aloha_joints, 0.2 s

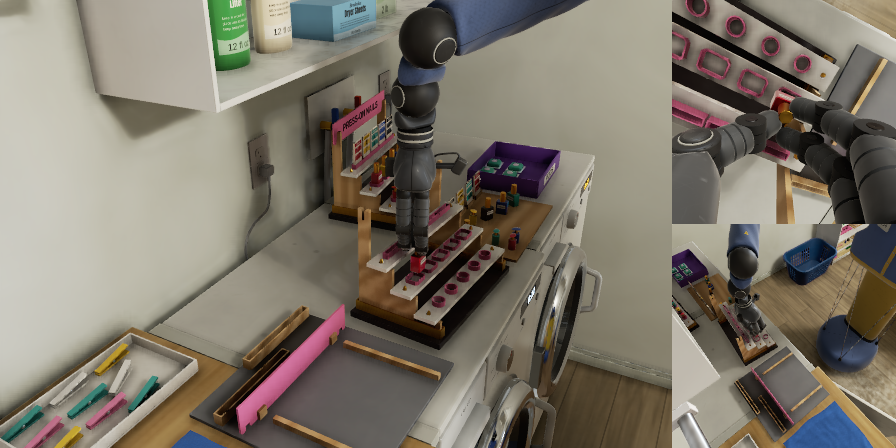R joints 107 23 -116 86 -71 20 43, 856 -96 166, -4 4 -100, -34 94 5, 0, tips 0 -14 176, 15 14 178, -15 3 176. Torso joints 738. Camera 431 815 720, 48 -75 -46, -85 -53 -4
[1.876, 0.393, -2.020, 1.508, -1.242, 0.344, 0.753, 0.00, 0.000, -0.014, 0.176, 0.015, 0.014, 0.178, -0.015, 0.003, 0.176, 0.738]

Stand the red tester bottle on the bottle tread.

[1.871, 0.387, -2.017, 1.505, -1.236, 0.338, 0.752, 0.00, 0.000, -0.011, 0.175, 0.015, 0.009, 0.176, -0.015, 0.004, 0.176, 0.738]
